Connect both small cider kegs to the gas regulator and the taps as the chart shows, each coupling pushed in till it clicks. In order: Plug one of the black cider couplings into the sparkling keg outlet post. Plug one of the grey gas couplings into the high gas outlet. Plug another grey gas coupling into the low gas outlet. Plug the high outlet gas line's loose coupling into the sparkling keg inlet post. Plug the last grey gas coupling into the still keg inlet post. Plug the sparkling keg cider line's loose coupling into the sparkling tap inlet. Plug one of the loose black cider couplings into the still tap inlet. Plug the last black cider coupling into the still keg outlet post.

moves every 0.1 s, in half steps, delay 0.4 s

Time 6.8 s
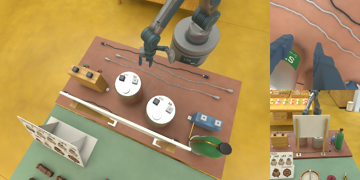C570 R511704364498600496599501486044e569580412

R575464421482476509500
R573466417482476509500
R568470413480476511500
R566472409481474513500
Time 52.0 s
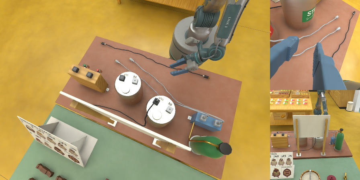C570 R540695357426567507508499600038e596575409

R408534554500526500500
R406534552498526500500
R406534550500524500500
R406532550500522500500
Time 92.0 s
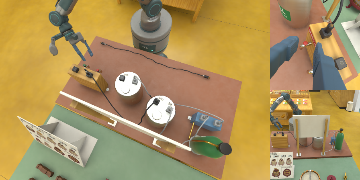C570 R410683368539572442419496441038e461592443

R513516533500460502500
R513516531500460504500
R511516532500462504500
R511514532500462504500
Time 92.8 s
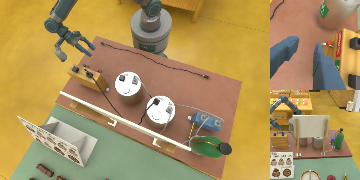C570 R413691382560574472465493406038e451600439

R509512530498462504500
R507512530498460502500
R507512530498460502500
R507512528498462502500
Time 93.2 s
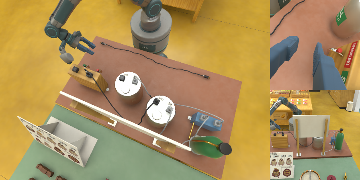C570 R415694389565576490494492401038e449604436

R507512528498462502500
R505512528498462502500
R505512526498464502500
R505506518500476502500
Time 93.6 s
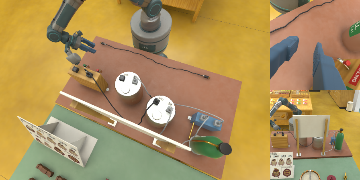C570 R416698395564577507523489403038e448605433

hold
hold
hold
R505504512498484500500
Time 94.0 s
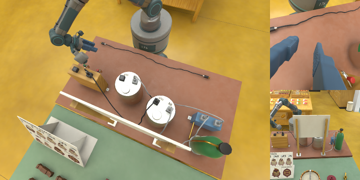C570 R416701400559578522548488413038e449606431

R505510522496468502500
R505512526496462502500
R505510528498460502500
R503510528498460502500
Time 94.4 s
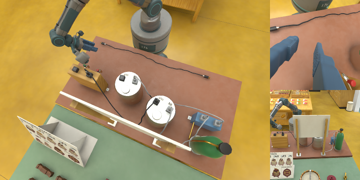C570 R416701400558578524550489414038e450606430

R503510528498462500500
R503510526498462500500
R503510526498460500500
R503510526496460500500
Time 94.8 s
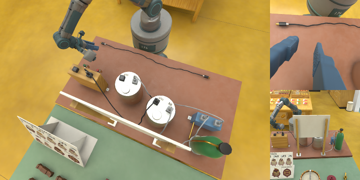C570 R417704406549579537572487432038e452604428

R503510526496462500500
R503510528498462500500
R503510526498462500500
R503510526496460500500
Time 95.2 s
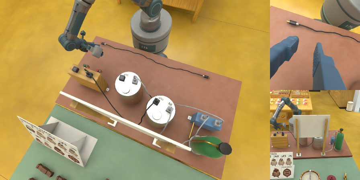C570 R417707411537580548589486456038e456602427

R503510526496460500500
R503508526498462500500
R503510526498462500500
R503510526498462498500
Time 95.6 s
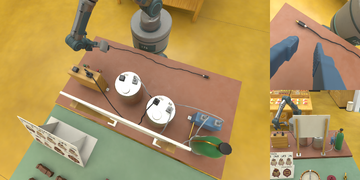C570 R417710417523581555597484483038e460599428

R503510528498462498500
R503508526498462498500
R505508526498462498500
R505510528498460498500
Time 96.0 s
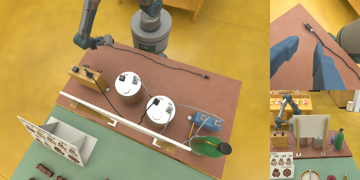C570 R417712422507582557598484512038e465594429

R505510530498460498500
R505510528498462498500
R507510528498462498500
R507512530498462498500
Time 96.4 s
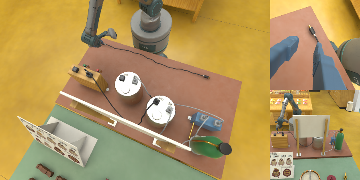C570 R417715427492583556590482540038e470591432

R507512532498462498500
R507514532498462496500
R505516532500462498500
R505520532500462498500
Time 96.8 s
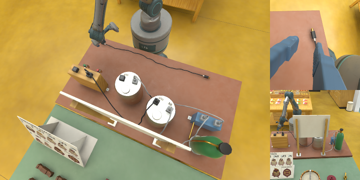C570 R418718433478584550574481564038e474587436

R507524532500464498500
R505530530500474498500
R503534522500484498500
R501522512
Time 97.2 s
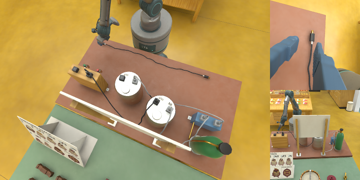C570 R418722440467585541553480583038e477584441

hold
hold
R502498502
R502498502
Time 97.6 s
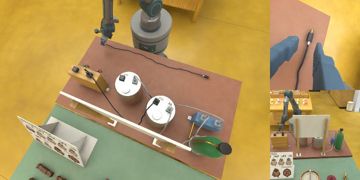C570 R418729445462586535537480591038e474585443

R500500502500500500491
R494510506
R487522513
R481534517
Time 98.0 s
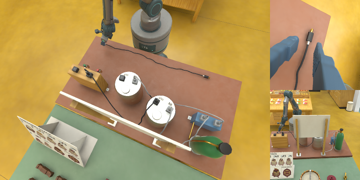C570 R419729445462586535537480591038e473585442

R479542517
R481546517
R485544513
R492534508498500502500
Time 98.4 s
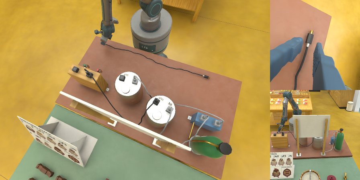C570 R416732447462586535537480591029e469587442

R496520504498500502496
R500508502
R500504500
R500502502502500500473
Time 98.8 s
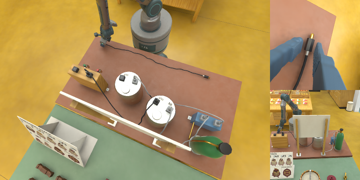C570 R412741450462586535537480591029e459594439

hold
hold
hold
hold
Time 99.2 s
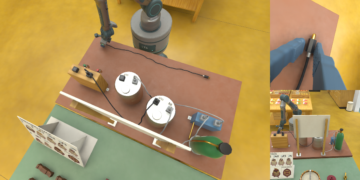C570 R411744449461586534537481591021e456596439

hold
R500482500
R498460498
R492432488490506506500
R485414477481512513500
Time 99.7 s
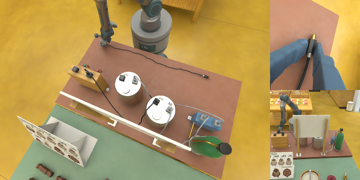C570 R411744449461586534537480591018e456596438

R481412471475516517500
R479420467473518517500
R477428465473518515500
R476432463471518513500
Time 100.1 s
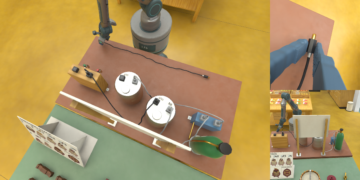C570 R410734447460586532540486590018e462591442

R476436463468518511500
R478438463468518509500
R478440461468520507500
R478444461468518505500
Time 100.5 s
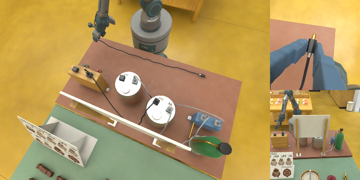C570 R405718440453586520552508585018e477582449

R480446461466518503500
R482448461466518501500
R482448459466518499500
R484452459468518499500
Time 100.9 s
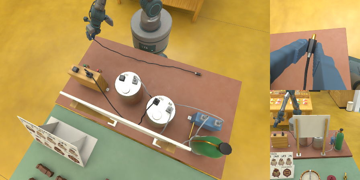C570 R400706431450587507563530572018e486577455

R486452459466518499500
R488456456466518497500
R490458454466518495500
R492460450466516493500
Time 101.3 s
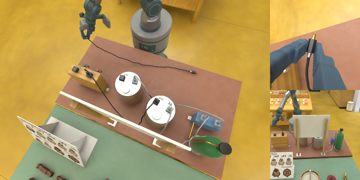C570 R396695423451587493572545553018e491576458

R494462448466514493500
R496464448466514493500
R500468448466514491500
R502470446464512492500
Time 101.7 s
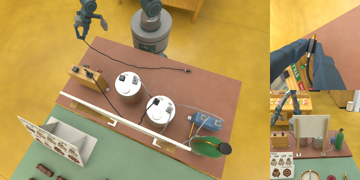C570 R394686413451585479579553531018e494575459

R504476444464512490500
R506478444466510489500
R506482444465508487500
R504484444463508486500
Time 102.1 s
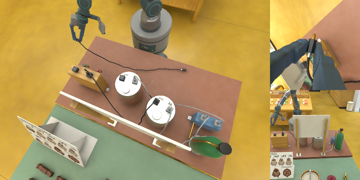C570 R393680402453581464585553509018e494575460

R504486444463506486500
R504486446465504485500
R502488446465504483500
R500492444465502481500
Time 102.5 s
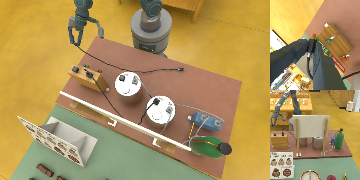C570 R393676389457574448589544490018e493575459

R498492442465500479500
R498494442467500479500
R498500442467500479500
R496506444469498479500
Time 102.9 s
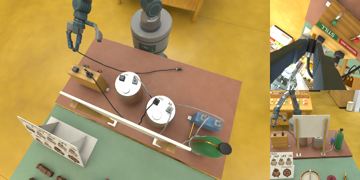C570 R393674377463564433593529477018e488577456

R494512452477498483500
R496518462486498489500
R501512478492498494500
hold
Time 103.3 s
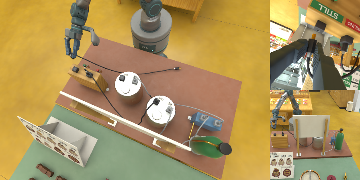C570 R392674365472552420596508472018e479581452

hold
hold
hold
hold
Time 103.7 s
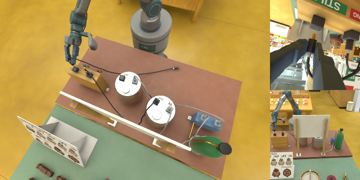C570 R391677357477547415596498473018e470585447

R502498500
R500504490
R495512478502500500500
R497516482
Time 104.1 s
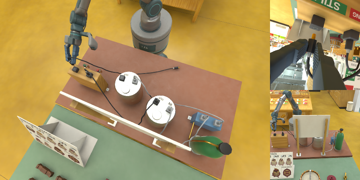C570 R391677358477547415596498473018e470585447

R500514496
R502512504
R502512504
R504514502
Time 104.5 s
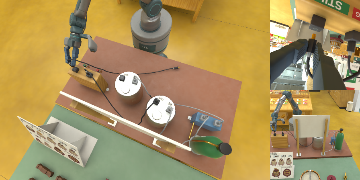C570 R390679354478548415596498474018e469586445

R504516502
R502520502
R502524502
R502526502
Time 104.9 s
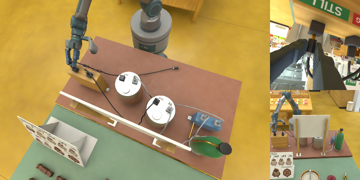C570 R390682354477547415596498473018e467588444

R502530502
R500526502
hold
hold
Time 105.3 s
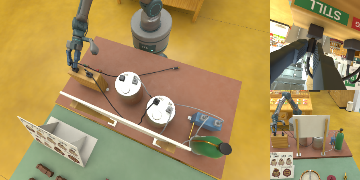C570 R390684354477546414596499474018e465589443

R502524502
hold
R502518502
R502506502
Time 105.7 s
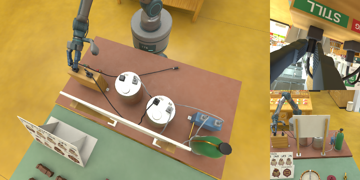C570 R390685354477545414596499474018e464590443

R502500502504502498520
hold
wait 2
R506492506
R510490510
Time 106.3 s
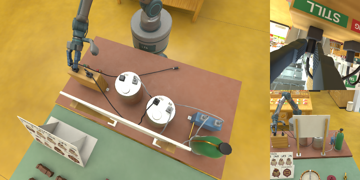C570 R390686354477547415596498473028e465589443

R517482521
R522476537
R538474554
R563478565500498500500
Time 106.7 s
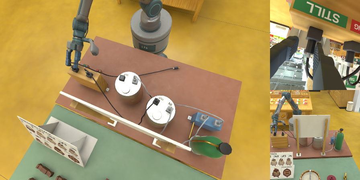C570 R391685355477547415596498473038e465589443

R585488564502492500500
R598502554502482498500
R606516542502474496500
R609524531504468494500
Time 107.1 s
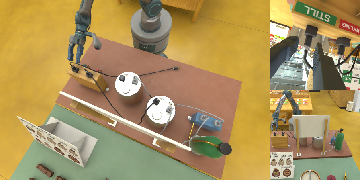C570 R397681364477547415596498473038e471585448

R609528523506466494500
R607532518506464496500
R605534516504462496500
R603534514504460496500
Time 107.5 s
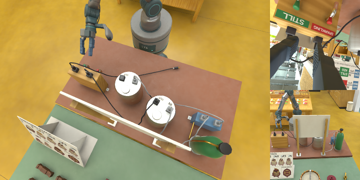C570 R417682375489548413599497486038e480579455

R601534512506460496500
R598532508508460496500
R596532508508460496500
R594532508506460498500
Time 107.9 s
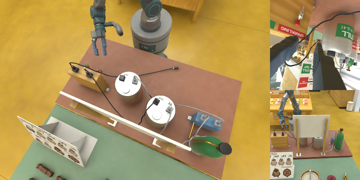C570 R439689379512551415599495511038e482579456

R592530508506462498500
R592530506506462498500
R590528506506460500500
R590528506506460500500
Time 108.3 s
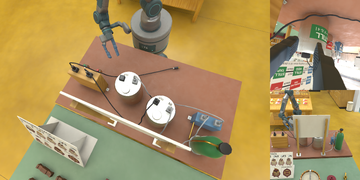C570 R458696381536555424592491538038e480580453

R590526504508462500500
R588526502506462500500
R588524502506462502500
R588524502506462502500
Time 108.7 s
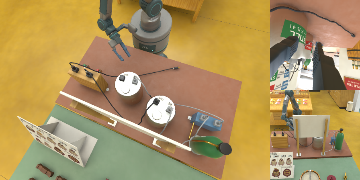C570 R477703383556557440578489562038e478582447

R590522502506462502500
R590524502506462502500
R592524502504464504500
R594522500504464504500
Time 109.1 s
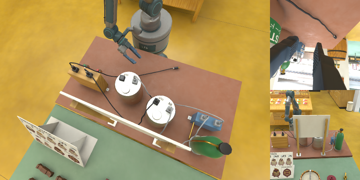C570 R496709383569560460558486580038e479584438

R596522500504464504500
R596524498504464504500
R598526500502464504500
R602526500502466502500
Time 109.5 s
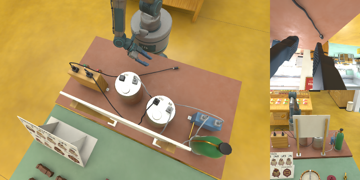C570 R515715384576563483534484593038e485586427

R602530498502470502500
R602536498502472504500
R588540498502476504500
R564540501500486502500
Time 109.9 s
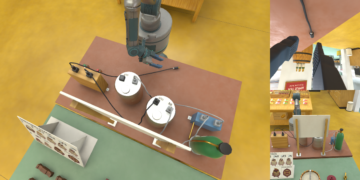C570 R536720384575566506509482598038e495589416

R536530500
R514512501498500498500
hold
R498498500
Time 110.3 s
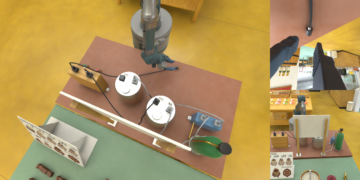C570 R556729384570567522490479597038e509595405

hold
R502506502500500500491
R508518502
R514534501
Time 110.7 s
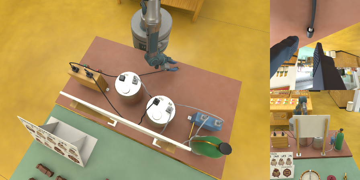C570 R559732384571567522489480597038e513599401

R516544503
R514540503
R508528504
R504514502500500500496
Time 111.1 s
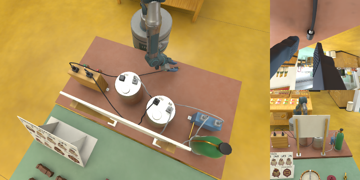C570 R560735384571567522489480597030e513600399

R502504500
hold
R500500500500500500476
hold
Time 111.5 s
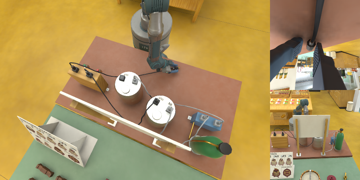C570 R563742384571567522489480597026e515607393

hold
hold
hold
hold
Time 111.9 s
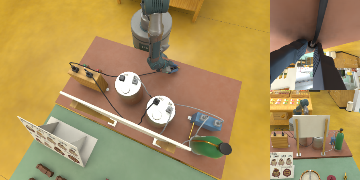C570 R563743384571567522488480597018e516607392

R500482502
R498460500496500500500
R492430496486502503500
R486412493476504505500
R481406487468502507500
R477410483466502511500
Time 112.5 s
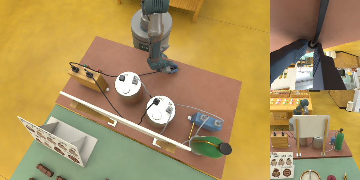C570 R563742383571567522488480597018e516607393

R473416479469502513500
R469418479469500513500
R465420479469498515500
R463422478469498519500
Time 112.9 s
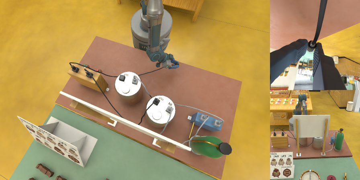C570 R561725382569572510491495599018e515591411

R461424476469498521500
R457426474469498521500
R453426474471498521500
R451426474473498523500
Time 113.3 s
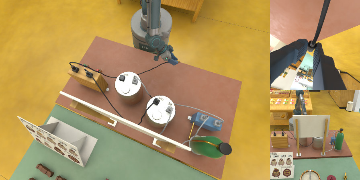C570 R554708377562578492490518598018e514578435

R449428474473496525500
R447430474473496527500
R445432474475496527500
R443434474477496529500
